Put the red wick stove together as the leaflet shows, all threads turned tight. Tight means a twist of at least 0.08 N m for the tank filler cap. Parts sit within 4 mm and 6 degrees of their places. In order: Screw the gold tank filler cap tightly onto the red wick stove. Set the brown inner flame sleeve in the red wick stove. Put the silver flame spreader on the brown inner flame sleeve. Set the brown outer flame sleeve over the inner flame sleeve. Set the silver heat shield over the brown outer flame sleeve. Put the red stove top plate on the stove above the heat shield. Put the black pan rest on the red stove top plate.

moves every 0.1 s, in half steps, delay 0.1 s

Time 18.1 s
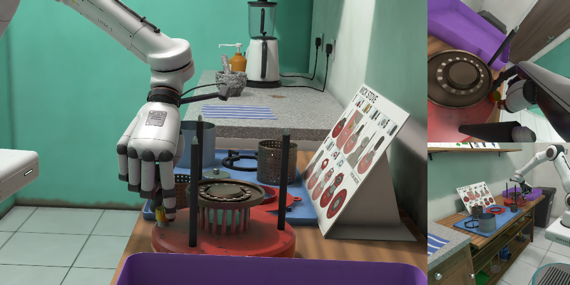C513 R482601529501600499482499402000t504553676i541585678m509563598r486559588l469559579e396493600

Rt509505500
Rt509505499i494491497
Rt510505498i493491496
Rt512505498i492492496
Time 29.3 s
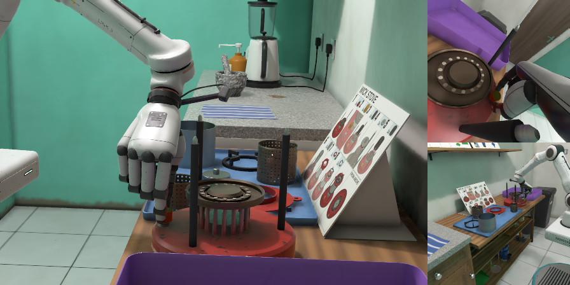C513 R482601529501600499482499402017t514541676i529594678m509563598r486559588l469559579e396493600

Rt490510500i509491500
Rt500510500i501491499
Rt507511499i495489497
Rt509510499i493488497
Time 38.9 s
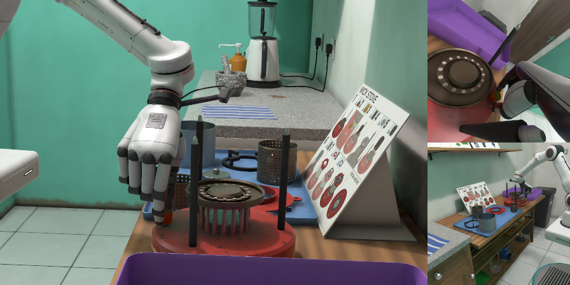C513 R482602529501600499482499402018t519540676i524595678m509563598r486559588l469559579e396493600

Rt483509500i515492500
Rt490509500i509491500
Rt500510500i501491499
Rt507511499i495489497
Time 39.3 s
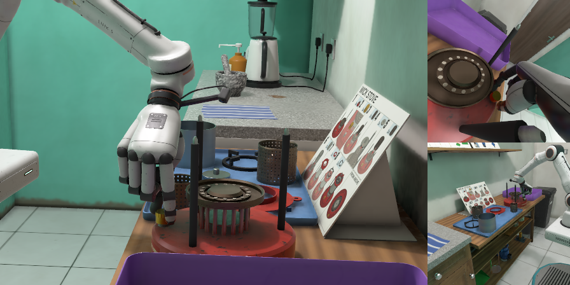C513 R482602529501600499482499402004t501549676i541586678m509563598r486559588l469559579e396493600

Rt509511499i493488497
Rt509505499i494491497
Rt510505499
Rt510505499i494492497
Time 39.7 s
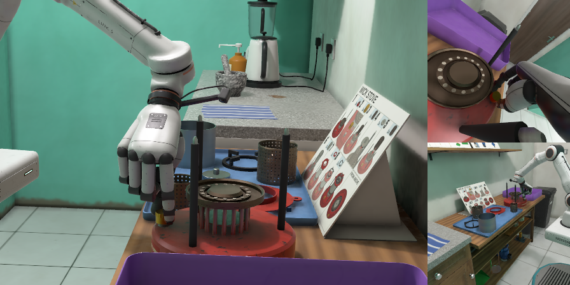C513 R482602529501600499482499402001t505552676i538586678m509563598r486559588l469559579e396493600

Rt511505498i493492496
Rt512506498i492492496
Rt513507497i492491496
Rt513508497i493490497
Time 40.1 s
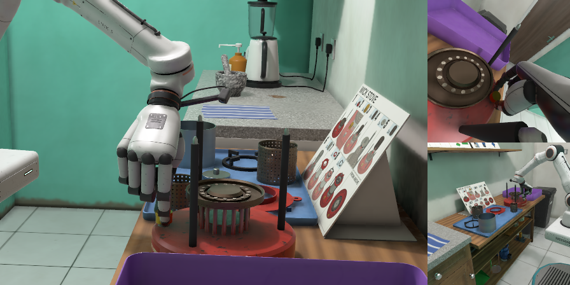C513 R482602529501600499482499402009t512547676i531590678m509563598r486559588l469559579e396493600

Rt511510497i494489497
Rt509511497
Rt502498500i497500500
Rt500495499i499503499
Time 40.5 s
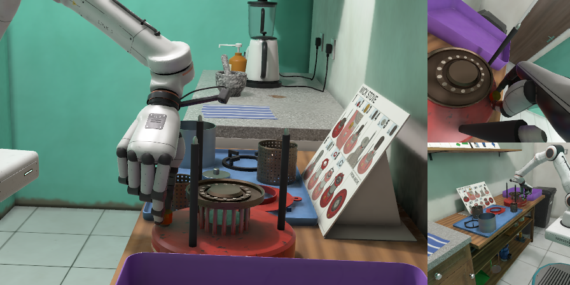C513 R481602529500600499482499402012t521545676i522592678m509563598r486559588l469559579e396493600

Rt499496499i501503499
Rt493498500i507501500
Rt486503500i514497500
Rt482508500i516493500
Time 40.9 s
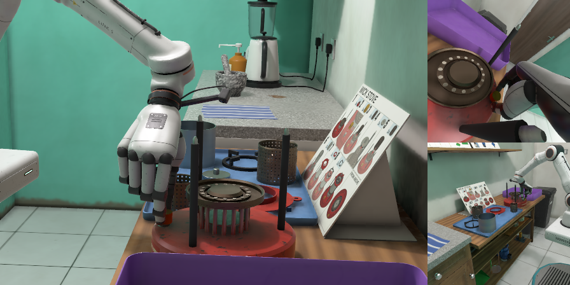C513 R482602529501600499482499402018t516540676i526595678m509563598r486559588l469559579e396493600

R498500500t487510500i512491500
Rt496509500i504491500
Rt504510499i497490498
Rt509511499i494488497
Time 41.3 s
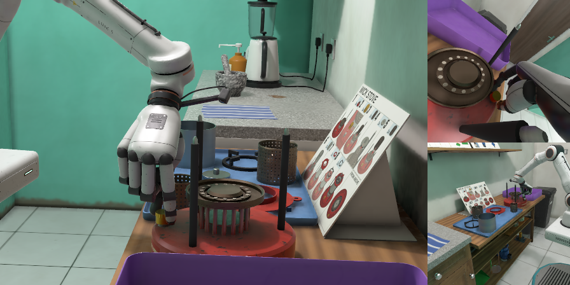C513 R482602529501600499482499402002t502551676i541585678m509563598r486559588l469559579e396493600

Rt509506500i494491497
Rt509505499
Rt510505499i494492497
Rt510505498i493492496
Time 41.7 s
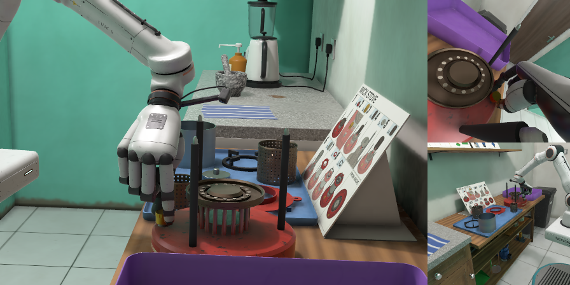C513 R482602529501600499482499402002t506552676i538586678m509563598r486559588l469559579e396493600

Rt511506498i492492496
Rt512507497i492491496
Rt513508497i493490496
Rt512509497i494489497
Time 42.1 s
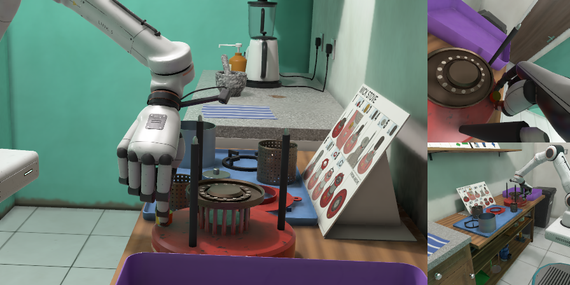C513 R482602529501600499482499402009t513547676i529591678m509563598r486559588l469559579e396493600

Rt510510497i496488497
Rt504499500i497499500
Rt502497500i499502500
Rt500496499i500503499
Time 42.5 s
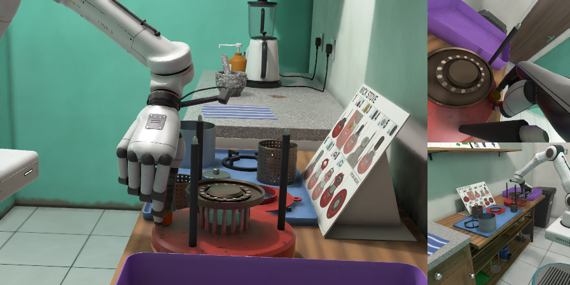C513 R482602529501600499482499402013t521543676i522592678m509563598r486559588l469559579e396493600

Rt496497499i504502499
Rt488501500i511499500
Rt483506500i516494500
Rt484509500i515491500
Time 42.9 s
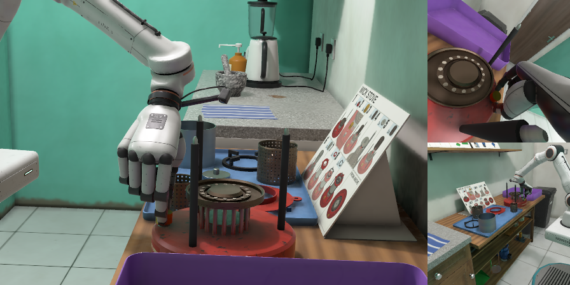C513 R482602529501600499482499402016t513541676i530594678m509563598r486559588l469559579e396493600

Rt492509500i507491500
Rt501510500i499491499
Rt508511499i494489497
Rt509510499i494488497
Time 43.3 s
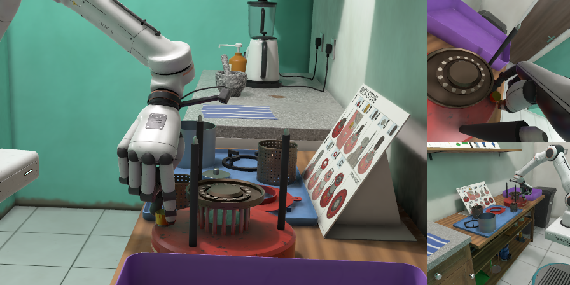C513 R482602529501600499482499402000t503553676i540585678m509563598r486559588l469559579e396493600

Rt509505499i495491497
Rt509505499i494491497
Rt511504499i493492497
Rt511505498i492492496
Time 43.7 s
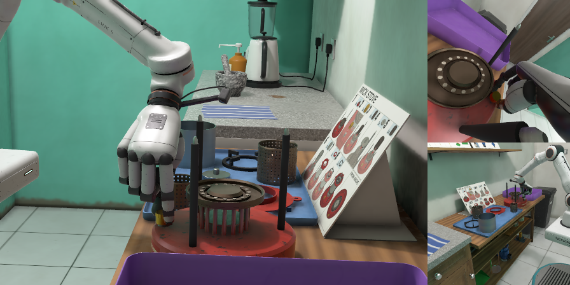C513 R482602529501600499482499402003t506551676i537586679m509563598r486559588l469559579e396493600

Rt512506498i492491496
Rt512508497i492491496
R498498502t512509497i493490497
Rt511510497i495489497
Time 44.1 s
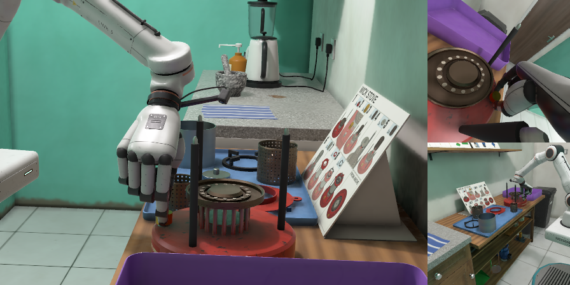C513 R482602529501600499482499402010t515546676i527591678m509563598r486559588l469559579e396493600

hold
Rt502498499i498501499
Rt500495499i499504499
Rt498496500i502503500
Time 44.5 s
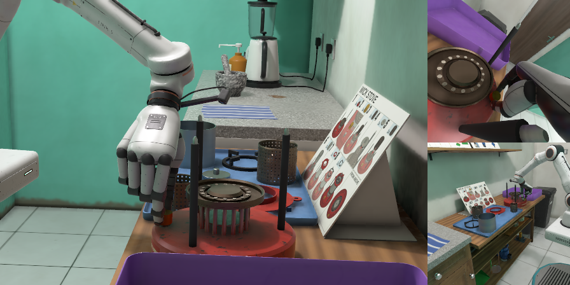C513 R481602529501600499482499402014t521543676i522593678m509563598r486559588l469559579e396493600

R498498500t491499500i508500500
Rt485504500i515496500
Rt483508500i516492500
Rt489509500i511491500
